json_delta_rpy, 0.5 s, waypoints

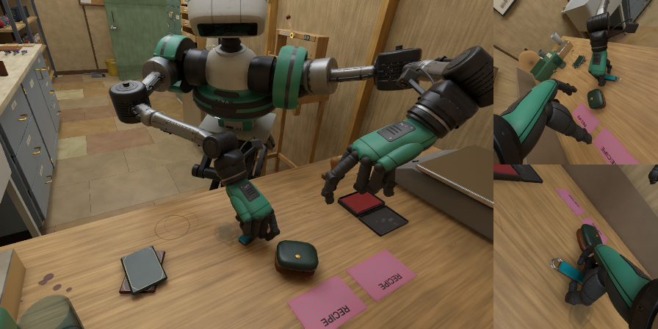R 522 219 7, 1 0 -100, 46 89 0, 23, tips 17 20 106, 17 74 107, 7 44 74, -10 40 64, -21 39 59. L 556 400 200, 0 0 -100, -42 91 0, 96, tips 15 9 124, 24 -102 126, 6 -103 126, -10 -40 66, -22 -39 59. Camera 957 305 462, -82 -22 -52, -28 96 5

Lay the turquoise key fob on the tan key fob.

{"right": {"position": {"x": -10.1, "y": -0.3, "z": 68.8}, "thumb": {"thumb_x": -0.1, "thumb_y": -0.8, "thumb_z": 0.5}, "index": {"index_x": 0.0, "index_y": 0.1, "index_z": -0.1}, "middle": {"middle_x": 0.0, "middle_y": -0.1, "middle_z": -0.4}, "ring": {"ring_x": 0.0, "ring_y": -0.1, "ring_z": 1.4}, "little": {"little_x": 0.5, "little_y": 0.3, "little_z": 0.6}}, "left": {"thumb": {"thumb_x": 0.1, "thumb_y": 1.0, "thumb_z": -0.4}, "index": {"index_x": 0.0, "index_y": -1.4, "index_z": -0.1}, "middle": {"middle_x": -0.1, "middle_y": -0.2, "middle_z": 0.0}, "ring": {"ring_x": 0.0, "ring_y": 0.0, "ring_z": 0.1}, "little": {"little_x": 0.2, "little_y": 0.0, "little_z": -0.4}}}
